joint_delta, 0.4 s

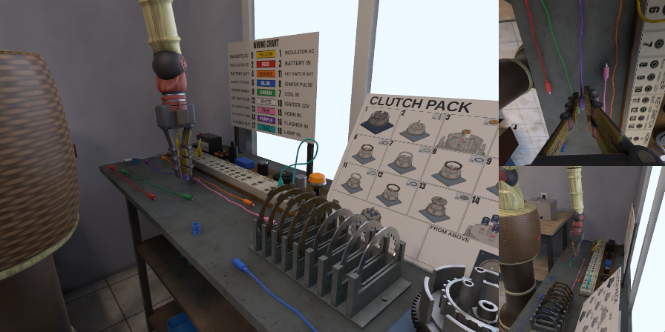R joints -8 29 51 92 -31 12 131, 456 31 62, -3 -11 -99, 100 -4 -3, 11. Torso joints 422. Camera 104 -704 330, 59 74 -31, 77 -63 -3

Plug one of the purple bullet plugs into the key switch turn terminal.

R647559348575926634167489
